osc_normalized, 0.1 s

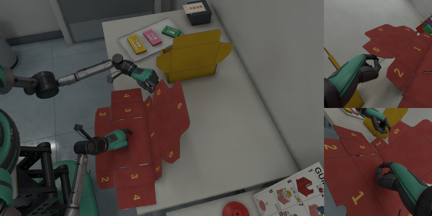R 456 -11 780, 17 6 -98, 93 32 18, 0, tips 33 78 94, 27 107 122, 5 40 64, -10 38 59, -22 37 55. L 666 148 841, 43 -57 -69, -42 55 -72, 0, tips 33 -78 95, 28 -107 122, 6 -40 64, -10 -37 58, -22 -38 55. Base. Camera 450 -546 1842, 18 51 -84, 94 -33 0

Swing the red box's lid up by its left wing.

[0.000, 0.000, 0.000, 0.000, 0.000, 0.000, 1.00, 0.000, 0.000, 0.000, 0.000, 0.000, 0.000, 0.000, 0.000, 0.000, 0.000, 0.000, 0.000, 0.000, 0.000, 0.000, -0.041, -0.002, 0.043, -0.028, -0.017, -0.097, 1.00, 0.000, 0.000, 0.000, 0.007, -0.007, -0.004, 0.000, 0.000, 0.000, 0.000, 0.000, 0.000, 0.000, 0.000, 0.000, 0.000, 0.000, 0.000]
